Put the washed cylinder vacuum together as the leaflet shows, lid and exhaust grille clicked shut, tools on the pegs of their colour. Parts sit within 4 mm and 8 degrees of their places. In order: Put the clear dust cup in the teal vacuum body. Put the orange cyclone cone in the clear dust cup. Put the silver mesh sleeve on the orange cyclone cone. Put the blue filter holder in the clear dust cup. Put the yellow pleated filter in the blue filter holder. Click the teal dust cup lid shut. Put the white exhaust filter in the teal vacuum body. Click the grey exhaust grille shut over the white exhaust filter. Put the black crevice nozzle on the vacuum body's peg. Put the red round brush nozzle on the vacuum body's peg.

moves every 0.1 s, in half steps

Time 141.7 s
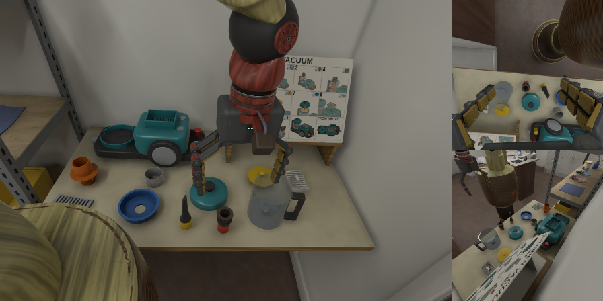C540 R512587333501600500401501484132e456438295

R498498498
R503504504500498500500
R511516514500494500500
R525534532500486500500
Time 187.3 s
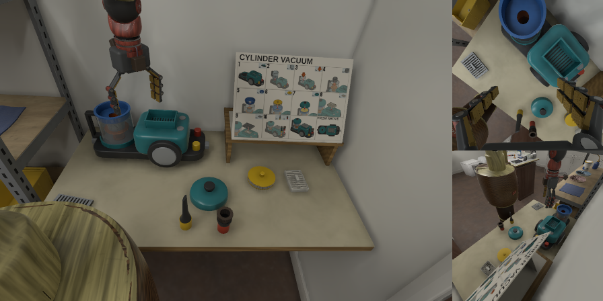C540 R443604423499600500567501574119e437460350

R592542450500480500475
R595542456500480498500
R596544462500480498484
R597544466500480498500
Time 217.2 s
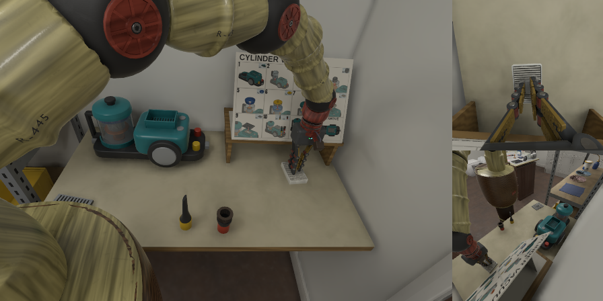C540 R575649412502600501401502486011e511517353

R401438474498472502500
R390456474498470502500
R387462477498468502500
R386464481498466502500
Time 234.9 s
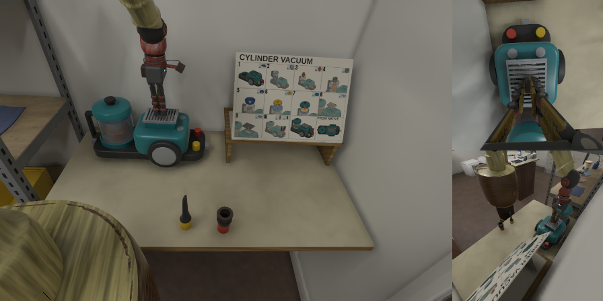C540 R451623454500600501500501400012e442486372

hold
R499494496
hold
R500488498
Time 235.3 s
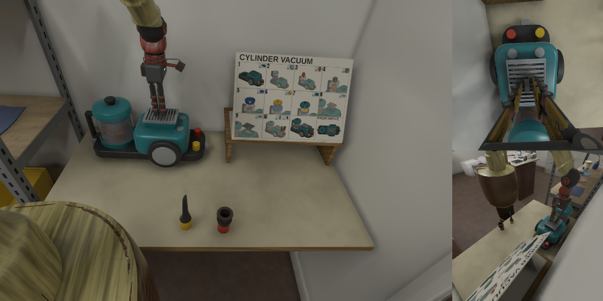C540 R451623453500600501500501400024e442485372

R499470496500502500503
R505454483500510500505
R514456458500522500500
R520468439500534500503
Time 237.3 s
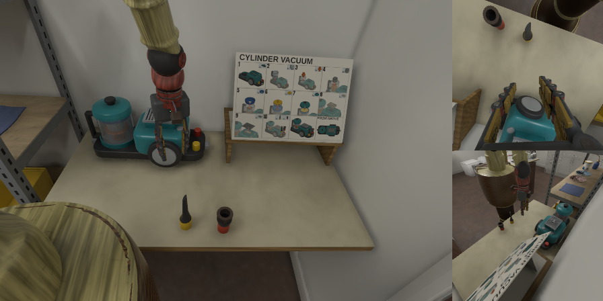C540 R471622395500600500406500466053e454463345

R521508432500538498500
R521508432500538498503
R521508432500538500500
R521508434498538500500
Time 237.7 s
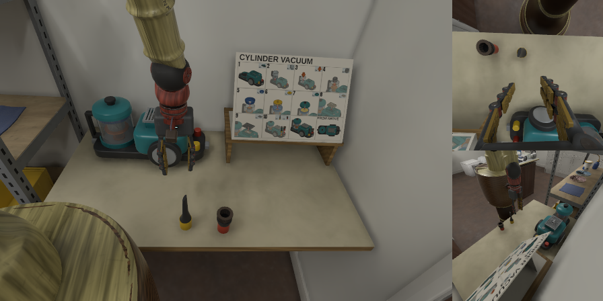C540 R475625381500600501400500493058e458461340

R521508434498540500500
R520508437500538498500
R519506443500534498500
R515504452500528498503
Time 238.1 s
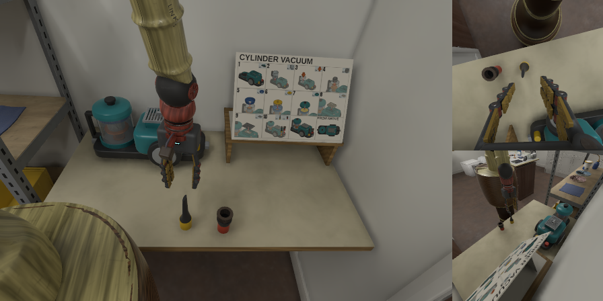C540 R479626371501600501401500517058e461460335

R510502461498520500500
R505500476500512500500
R503498485500508500500
R500498492
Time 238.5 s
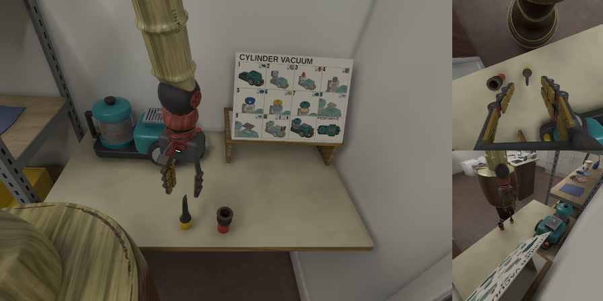C540 R481627365500600500404500528061e463460333

hold
hold
hold
hold
R500514498
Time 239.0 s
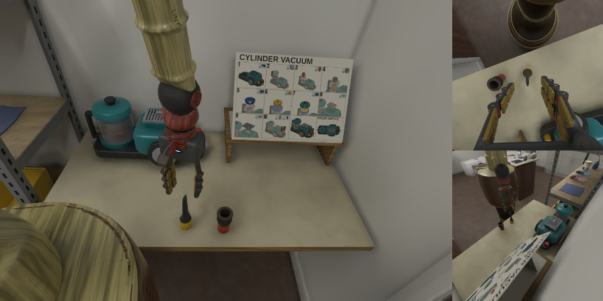C540 R481627365500600500404500528061e463460333

R500536498
R497562496
R498578498
R500586498
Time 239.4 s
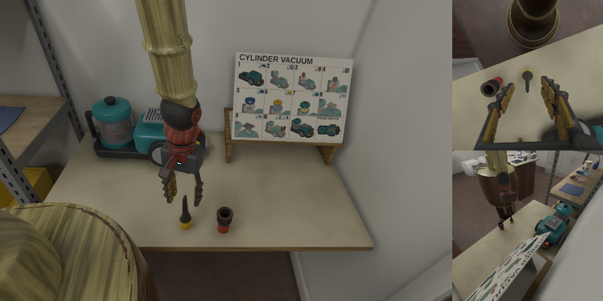C540 R481637365500600500404500528061e467470341

R499584496
R499576496
R497568496502500498460
R498554498502500498460
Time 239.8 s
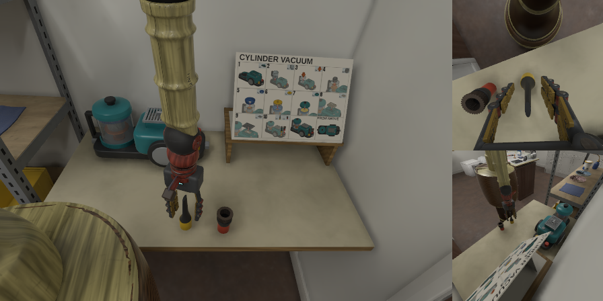C540 R481656365500600499404500528061e472484349

R497540496502500500460
R500522498
R500512498500500500460
R500504498500500500460
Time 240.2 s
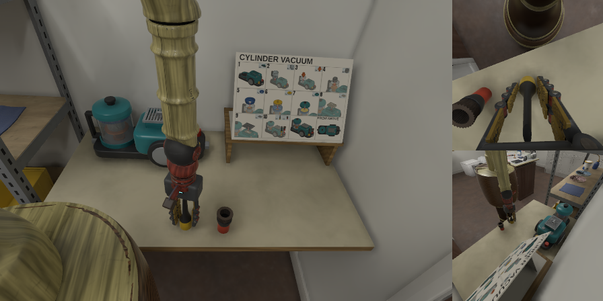C540 R481663365500600500404500528043e473490352

R498498498500500500461
hold
hold
hold
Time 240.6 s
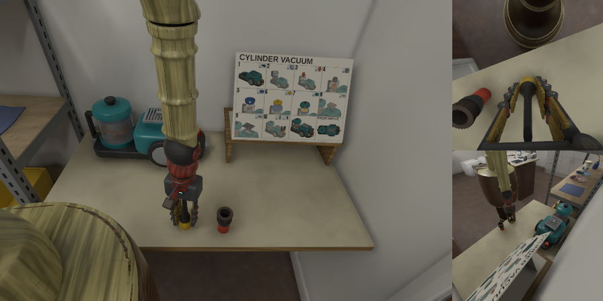C540 R481663365500600499404500528036e473491352

hold
hold
hold
R500498500
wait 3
R498476498
R499456504502504500500
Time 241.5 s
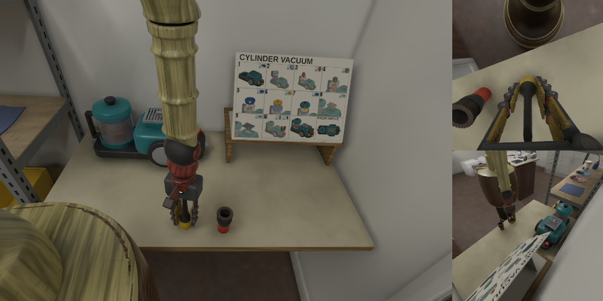C540 R481662365500600499404500528036e473490351

R501440533502516500500
R500440561500530500500
R501444582498538500500
R501452585498540500500
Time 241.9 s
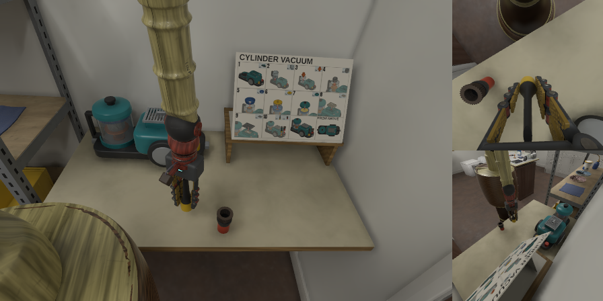C540 R482650376501600500411501545036e468481350

R501458584500540500500
R501458582502540500500
R500456580500542500500
R501454582500540500500
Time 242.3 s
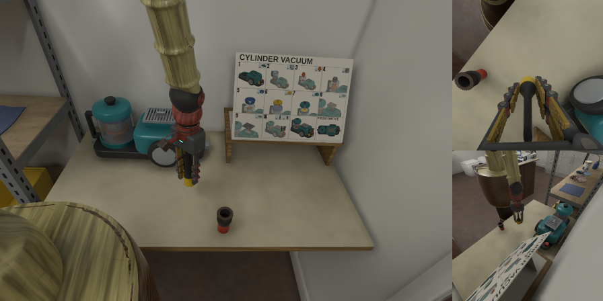C540 R482642393501600499428501569036e464478353

R501456584500540500500
R501456584502540500500
R501458582502540500500
R501458582502540500500
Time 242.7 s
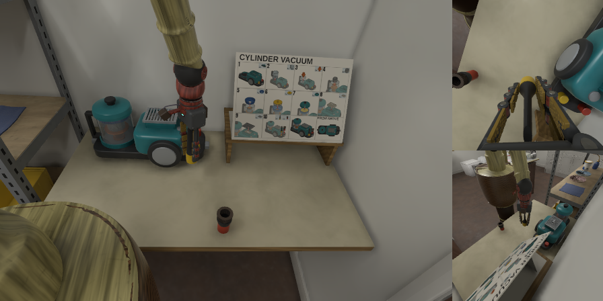C540 R483635409501600499447501585036e462477357

R501462582502540500500
R501466584502540500500
R501476582500540500500
R501490582500540500500
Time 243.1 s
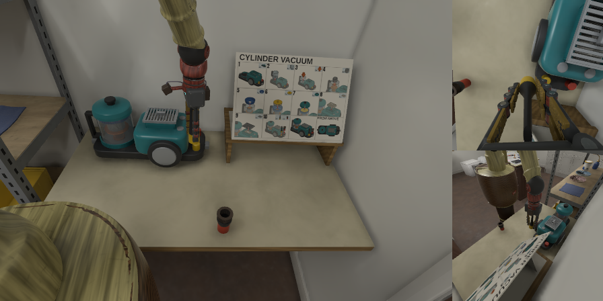C540 R483628426501600499474501597036e461480362

R501516573502536500500
R500538561502530500500
R500546537502518500500
R499542515504508499500
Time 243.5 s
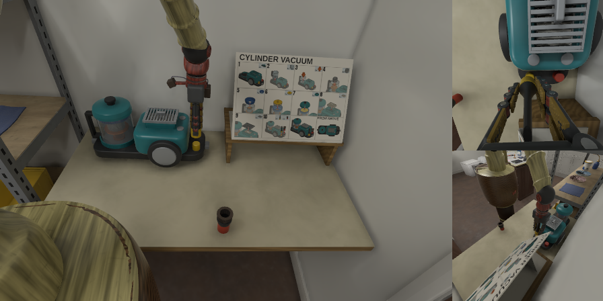C540 R484634442500600498499502600036e461492371

R498526500504502499500
R499512496
R500502498
hold
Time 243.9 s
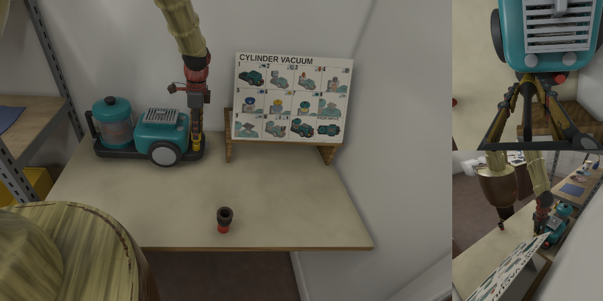C540 R484638442500600499500501600036e462494372

hold
hold
R497504496502500500500
R497514496
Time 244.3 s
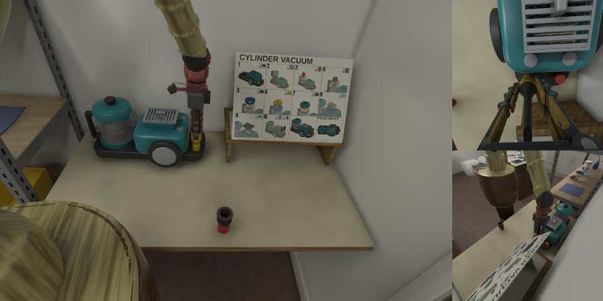C540 R484639443500600500500500600036e462495372

R497520495502500502500
R498520498
R498522498
R497524496
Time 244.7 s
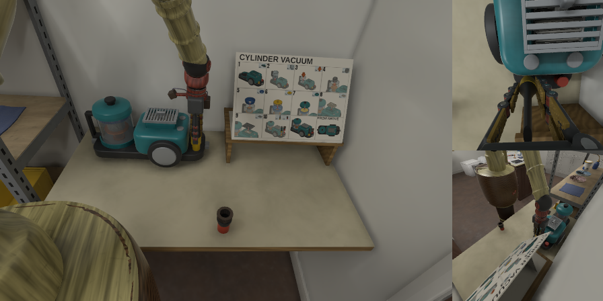C540 R484644442499600500500500600036e462498373

R497524496
R498526498
R498520498
R498510498
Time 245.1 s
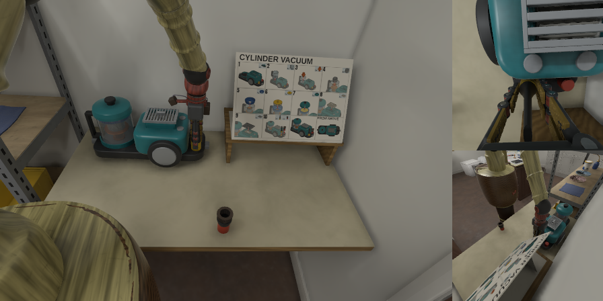C540 R484650442500600500500500600036e463503374

R498500498
hold
hold
R498498498500500500514
hold
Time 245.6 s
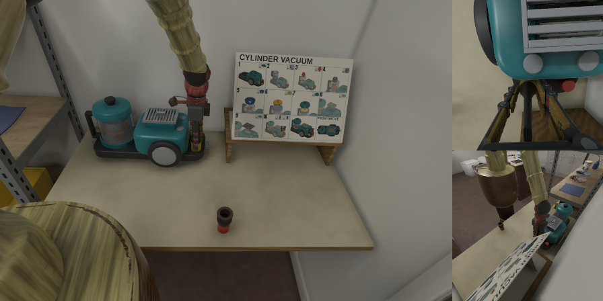C540 R484650442500600500500500600036e463503375

hold
hold
hold
hold
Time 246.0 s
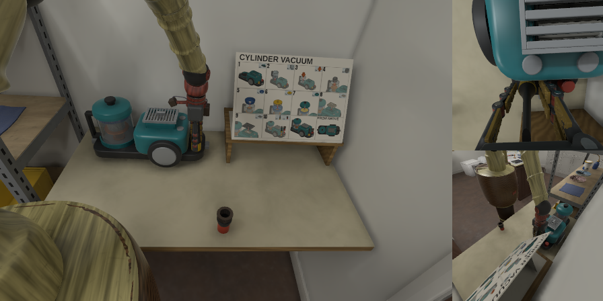C540 R483651443500600500500500600050e463503375

R499484496
R499464496
R500432498
R500402498
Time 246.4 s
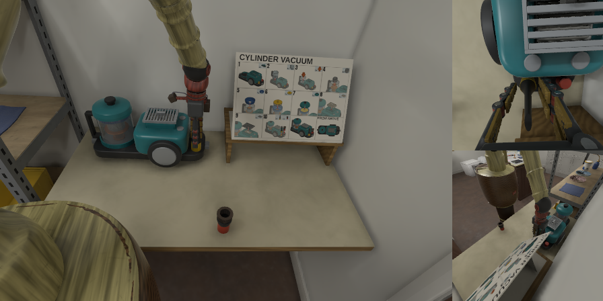C540 R484644442500600500500500600050e462498373

R498384498
R498378498
R499378496498500500503
R501380494
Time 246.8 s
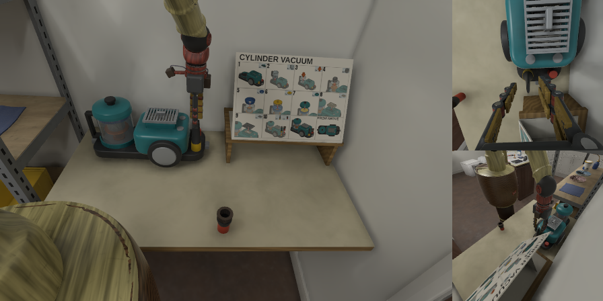C540 R483621442500600501500499600050e460482365

R508412472498500500506
R523470432498502500500
R532518399498504500509
R536538390498506500500
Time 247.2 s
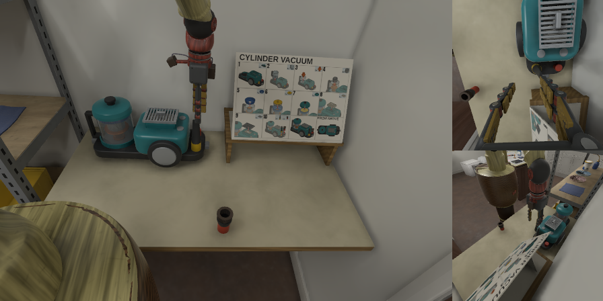C540 R488613430500600501501499600059e462472357

R535538395
R533542395498504498503
R531540395500506498506
R531542393
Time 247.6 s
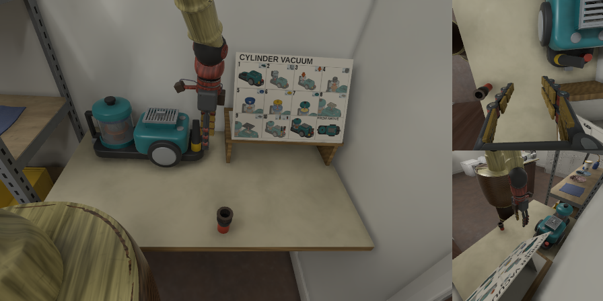C540 R495622409500600500505500600065e467470350

R533540395498504500500
R535540395498506500500
R536540397498506498505
R533542395498504498500
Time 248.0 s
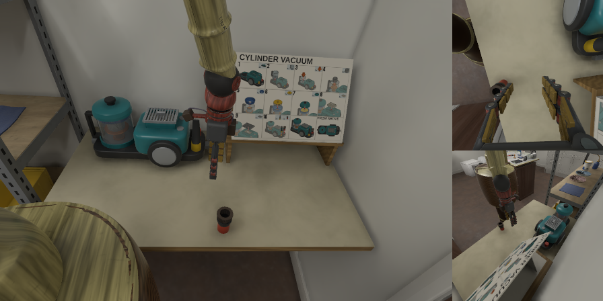C540 R502631387499600500509500600068e474471343

R530540400500504498500
R529536404500504498500
R524530419500504498500
R518522439
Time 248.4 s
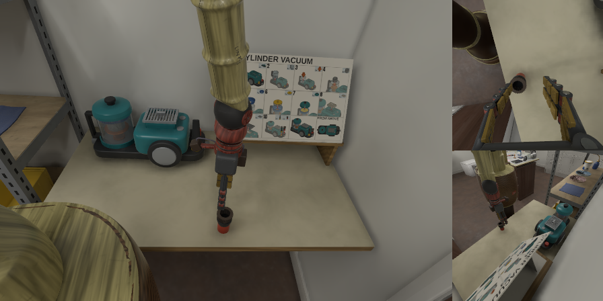C540 R509639368499600500511500599070e482474337

R512512461498502498500
R506506478
R502502489
R499498494
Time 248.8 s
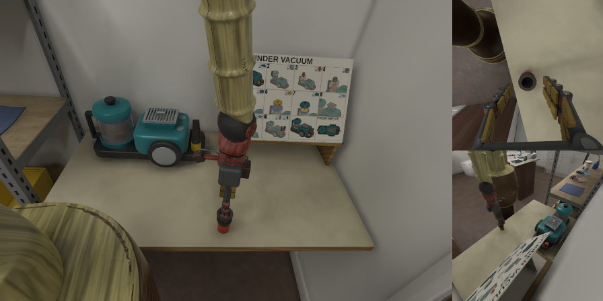C540 R510642363500600499512501599070e485475336

hold
hold
hold
R500514498
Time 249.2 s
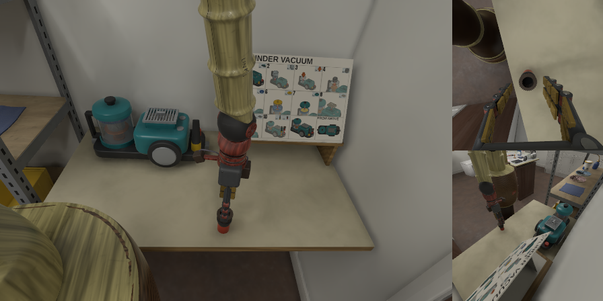C540 R511642363500600499512501599070e485475336

R500530498
R498542498
R500542500502500500460
R497540496502500500460
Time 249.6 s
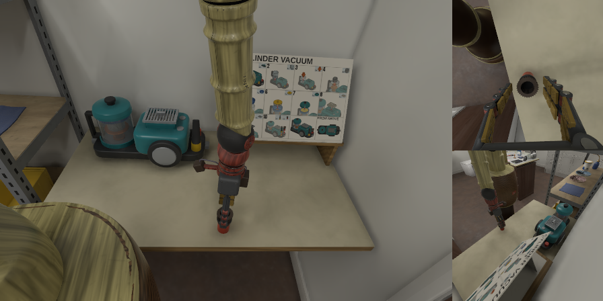C540 R511650363500600499512501599070e488481339

R500532498502500500460
R498520498
R497510496
R498502498500500498460
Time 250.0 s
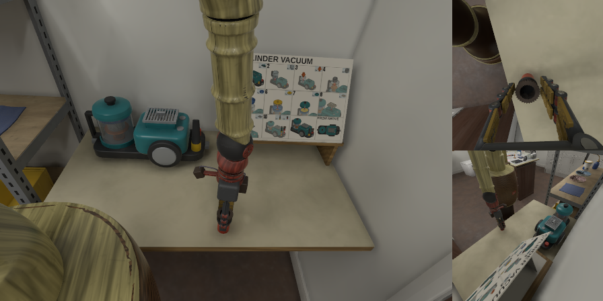C540 R511655363500600499512501599054e490486341

R500498498500500500460
R500496498500500500460
R500496498500500500490
R498498498500500500490
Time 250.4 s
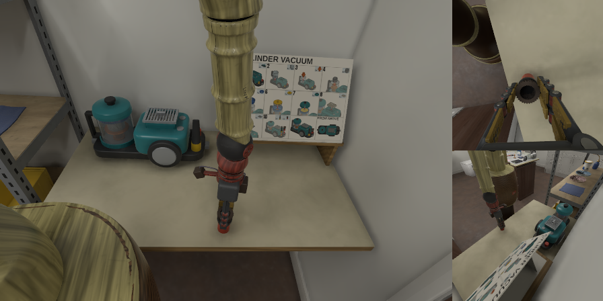C540 R511655363500600499512501599045e490486341

R498498498500500500490
hold
hold
R498476498
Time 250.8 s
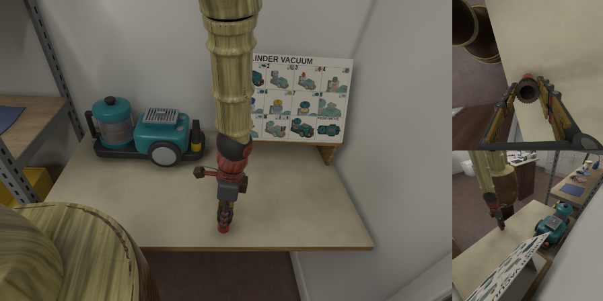C540 R511656363500600499512501599044e490486341

R498452500
R495420515
R488404531
R485402556
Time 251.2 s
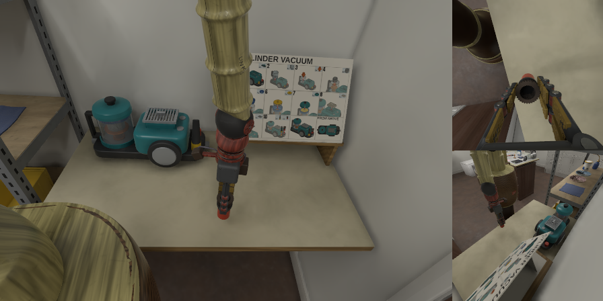C540 R509639367500600499512501599044e484475337

R480412572
R477426586
R475434595
R473444597
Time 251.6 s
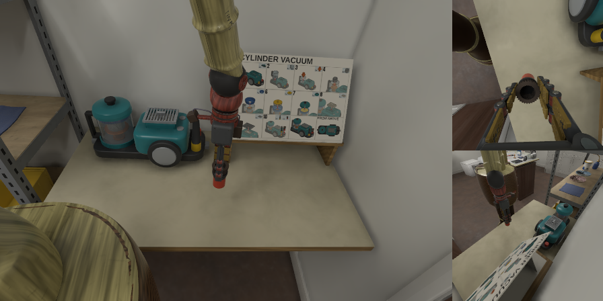C540 R505625385500600498512501599044e475467340

R472448600
R470452600
R470452602
R470454600
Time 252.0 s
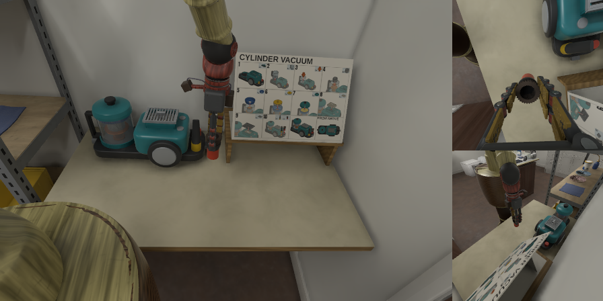C540 R499616407500600498512502599044e468466346

R472452602
R472452600
R472452600
R470454600
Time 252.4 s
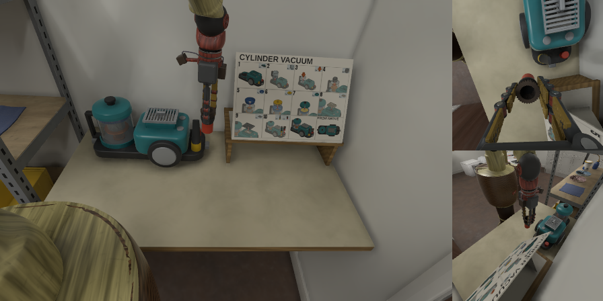C540 R494608426500600498512502599044e464469354

R470456602
R471462604
R471474604
R470502600
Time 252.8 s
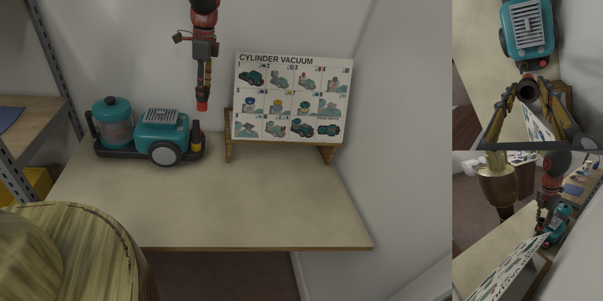C540 R488600450500600498513502599044e461476363

R472532594
R478568572
R485590548
R492600520
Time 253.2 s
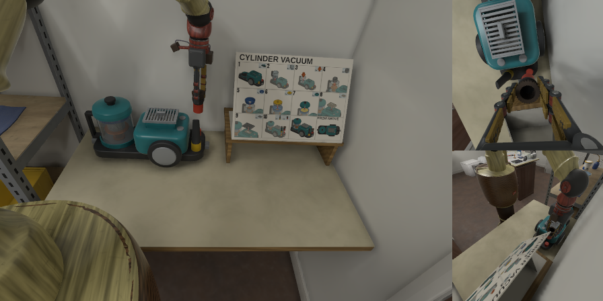C540 R484613464500600497512503599044e460493376

R497590505
R499570496
R499548494
R499526496
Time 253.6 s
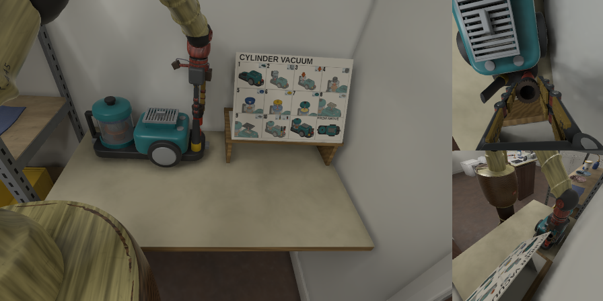C540 R484629465500600499512501599044e460503379

R499514496
R500504498
hold
hold
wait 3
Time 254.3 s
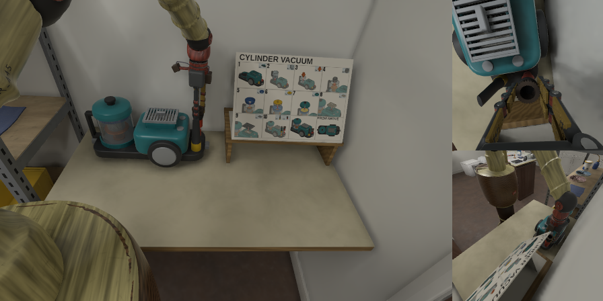C540 R484631465500600499512501599044e460505380

R499494496
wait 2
R497496496
hold
R497498496
R497504496
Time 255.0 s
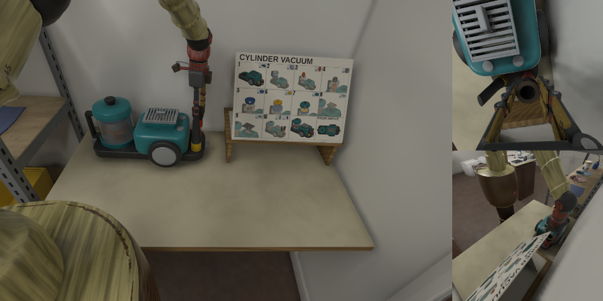C540 R484631465500600499512501599044e460505380

R497514495
R497520495
R497520496
R498520498
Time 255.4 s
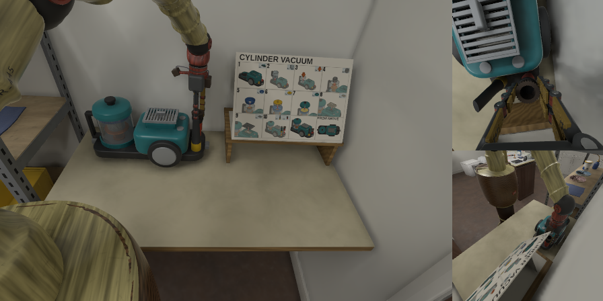C540 R484635465500600499512501599044e461508380

R500520498
R499524496
R499526496
R497520496
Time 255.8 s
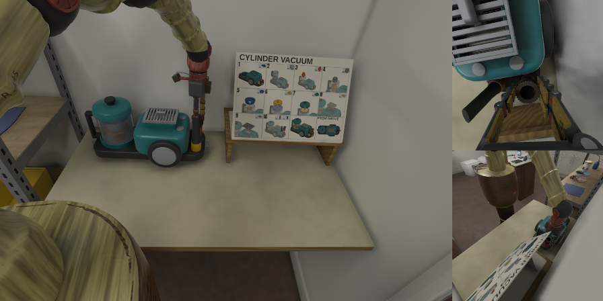C540 R484641465500600499512501599044e461512381

R497510496
hold
R499498496
hold
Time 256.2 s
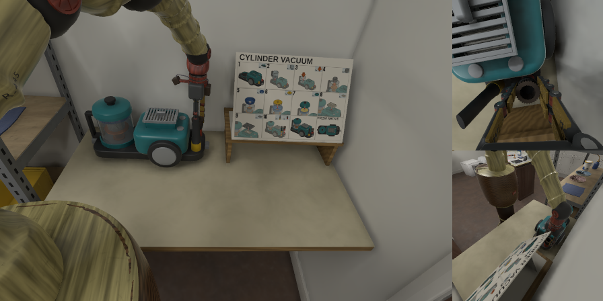C540 R484643465500600499512501599044e461513382

hold
R500498498500500500514
hold
hold
